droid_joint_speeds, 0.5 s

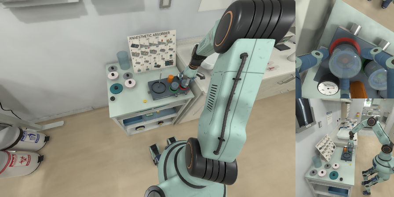R joints 31 29 100 7 44 -119, 411 -263 92, -1 1 -100, 13 99 0, 65, tips 0 -40 147, 36 21 147, -35 20 146. Torso joints 249. Base. Head -20 59. Camera 38 187 681, 49 -18 -86, -34 -94 0

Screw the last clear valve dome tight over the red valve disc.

[0.00, 0.01, 0.00, -0.01, 0.00, -0.46, 0.74, 0.000, 0.037, -0.007, -0.043, -0.025, -0.011, 0.039, -0.024, -0.009, 0.000, 0.000, 0.000, 0.000, 0.00, 0.00]
